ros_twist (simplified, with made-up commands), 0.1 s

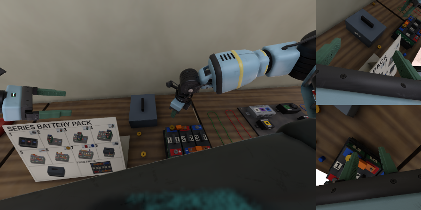R 425 -179 178, 10 9 -99, 66 -75 1, 43. L 446 258 334, 36 -74 -57, -90 -43 0, 110. Base. Camera 121 -17 615, 64 -14 -75, -22 -98 0

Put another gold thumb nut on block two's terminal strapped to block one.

right_twist: {linear: {x: 0.202, y: -0.128, z: -0.003}, angular: {x: 0.27, y: -0.41, z: -0.48}}
right_gripper: {position: 0.048}
left_twist: {linear: {x: 0.000, y: 0.000, z: 0.000}, angular: {x: 0.00, y: 0.00, z: 0.00}}
left_gripper: {position: 0.110}
cmd_vel: {linear: {x: 0.000, y: 0.000}, angular: {z: 0.00}}
